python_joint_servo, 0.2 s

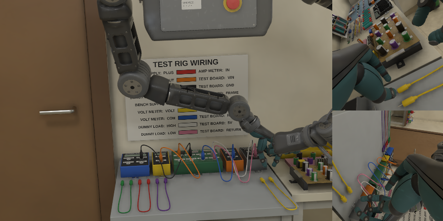R joints -17 69 -90 109 -113 -58 61, 76 -235 135, 87 -1 -50, 0 100 -1, 13, tips 15 27 124, 15 67 126, 6 43 74, -10 40 66. L joints 27 -2 -99 76 21 -39 12, 179 -230 62, -1 1 -100, -10 99 1, 7, tips 15 -31 124, 15 -63 126, 6 -44 74, -10 -40 66. Torso joints 589. Base. Camera -1296 153 610, 97 -3 -23, -4 -100 -4
right.servo_j([-0.290, 1.206, -1.574, 1.903, -1.977, -1.015, 1.060])
right.gripper.move(0.013)
right.move_thumb(0.015, 0.027, 0.124)
right.move_index(0.015, 0.067, 0.126)
right.move_middle(0.006, 0.043, 0.074)
right.move_ring(-0.010, 0.040, 0.066)
left.servo_j([0.471, -0.032, -1.720, 1.330, 0.374, -0.687, 0.203])
left.gripper.move(0.007)
left.move_thumb(0.015, -0.031, 0.124)
left.move_index(0.015, -0.063, 0.126)
left.move_middle(0.006, -0.044, 0.074)
left.move_ring(-0.010, -0.040, 0.066)
torso.move(0.589)
base.move(0.000, 0.000, 0.000)

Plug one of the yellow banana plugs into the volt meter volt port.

right.servo_j([-0.289, 1.205, -1.573, 1.900, -1.977, -1.014, 1.062])
right.move_index(0.015, 0.067, 0.125)
right.move_middle(0.006, 0.043, 0.075)
left.servo_j([0.445, -0.033, -1.698, 1.304, 0.367, -0.668, 0.169])
